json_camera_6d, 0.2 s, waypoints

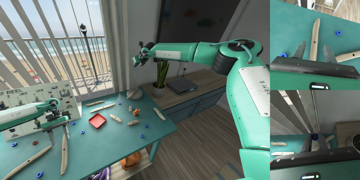R 2 -204 733, -39 18 90, 85 -31 43, 19. L -418 282 508, 34 94 -8, -87 28 -40, 53. Base. Head -7 36. Camera 601, 1 -80 -60
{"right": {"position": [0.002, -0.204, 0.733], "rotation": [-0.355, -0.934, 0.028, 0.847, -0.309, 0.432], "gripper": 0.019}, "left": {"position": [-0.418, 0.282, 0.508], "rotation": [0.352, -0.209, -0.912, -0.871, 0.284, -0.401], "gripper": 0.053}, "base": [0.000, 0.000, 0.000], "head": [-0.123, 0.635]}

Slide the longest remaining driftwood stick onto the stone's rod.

{"right": {"position": [0.002, -0.185, 0.747], "rotation": [-0.355, -0.934, 0.028, 0.847, -0.309, 0.432], "gripper": 0.000}, "left": {"position": [-0.413, 0.302, 0.506], "rotation": [0.352, -0.210, -0.912, -0.871, 0.284, -0.401], "gripper": 0.053}, "base": [0.000, 0.000, 0.000], "head": [-0.123, 0.635]}
